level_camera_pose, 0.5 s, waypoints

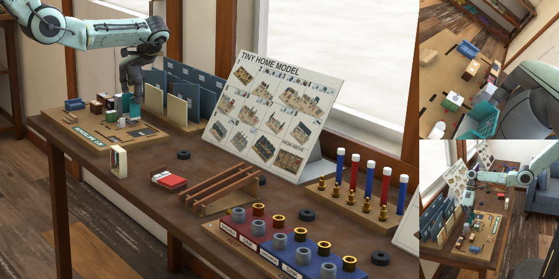R -237 628 2036, -1 100 1, -54 -1 84, 34, tips 19 20 149, 20 92 150, 8 54 75, -13 52 67. Base. Camera 721, 1 36 93, 100 -2 0
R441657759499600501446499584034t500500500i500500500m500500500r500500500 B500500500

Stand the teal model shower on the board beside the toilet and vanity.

R439659761499600501443498582019t500511499i501490499m500499500
